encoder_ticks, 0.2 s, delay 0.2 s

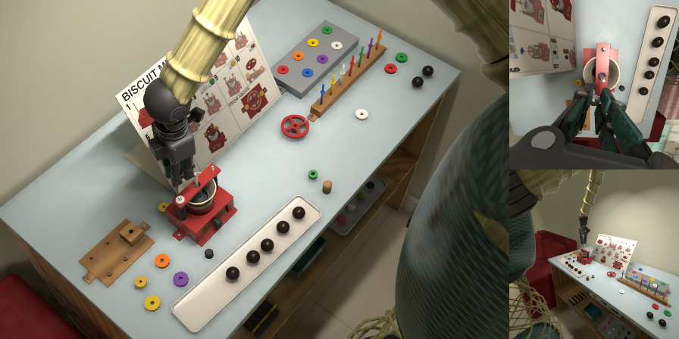R joints 123 3 37 104 -57 -39 -2, 695 61 1001, 1 1 -100, -94 34 0, 14. Torso joints 792. Base. Camera 146 552 2062, 33 -46 -83, -81 -58 0
3444,2083,2464,3231,1403,1607,2031,14,792,0,0,2048

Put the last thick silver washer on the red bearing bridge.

3484,2118,2402,3299,1405,1653,2140,0,792,0,0,2048
